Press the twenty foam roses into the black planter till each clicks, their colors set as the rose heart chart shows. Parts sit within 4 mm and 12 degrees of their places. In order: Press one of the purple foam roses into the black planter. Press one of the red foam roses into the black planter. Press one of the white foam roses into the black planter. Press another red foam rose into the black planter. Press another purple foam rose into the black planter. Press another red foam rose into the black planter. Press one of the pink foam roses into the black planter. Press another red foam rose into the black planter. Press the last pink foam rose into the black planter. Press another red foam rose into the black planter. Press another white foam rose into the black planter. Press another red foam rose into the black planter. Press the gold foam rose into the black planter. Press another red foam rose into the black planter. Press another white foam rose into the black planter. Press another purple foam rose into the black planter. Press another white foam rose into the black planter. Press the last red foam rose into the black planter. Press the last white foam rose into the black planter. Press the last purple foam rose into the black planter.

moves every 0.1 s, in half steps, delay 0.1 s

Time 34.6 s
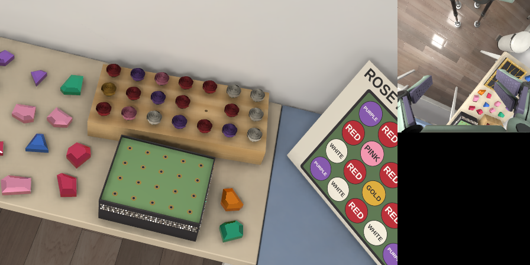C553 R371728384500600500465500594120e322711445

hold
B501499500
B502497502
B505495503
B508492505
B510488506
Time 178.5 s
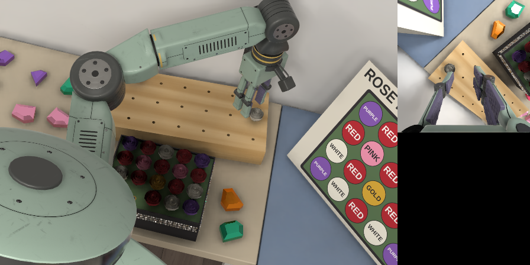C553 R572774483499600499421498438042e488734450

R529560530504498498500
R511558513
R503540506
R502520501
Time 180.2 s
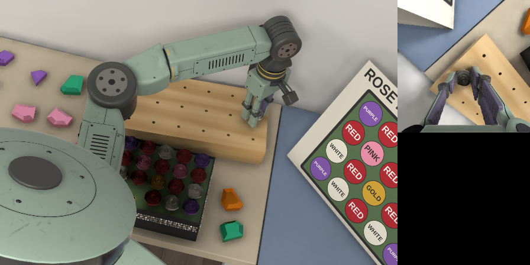C553 R577793489500600500422500437032e495743453

R500500500
R500496500
R500488500
R500466500
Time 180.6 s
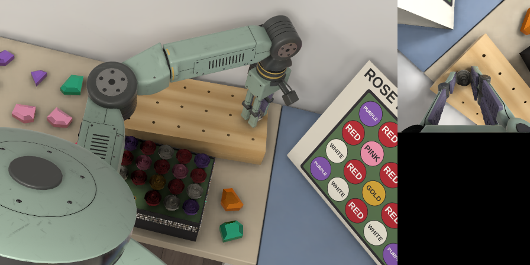C553 R577792489500600500422500437031e495743453

R498442499
R490424490
R478422478
R454438459500502500500
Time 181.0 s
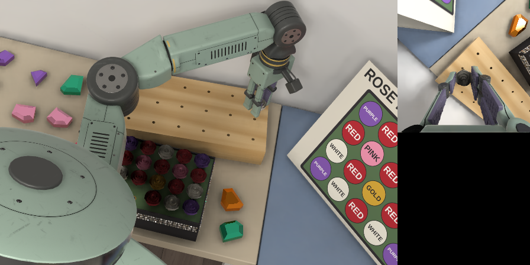C553 R576780487500600500422500437031e495738452

R435456441
R419476428497502501500
R417490424497504501500
R415498423
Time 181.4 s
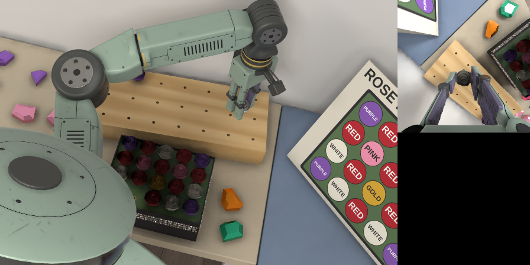C553 R562772475501600501421501438031e480732449

R414500422497502501500e405492472
R414500422496502502500e408494467
R414502422496504502500e410498464
R417500424e415504462
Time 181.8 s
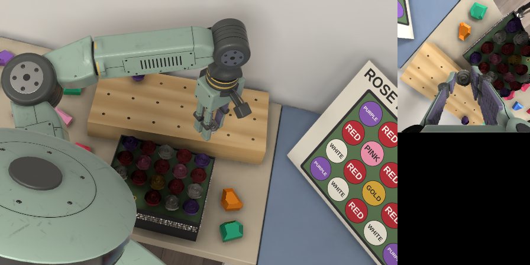C553 R545772459500600501420501440031e460731444

R414502422497502501500
R414500422497502501500
R415502420497504501500
R416504421
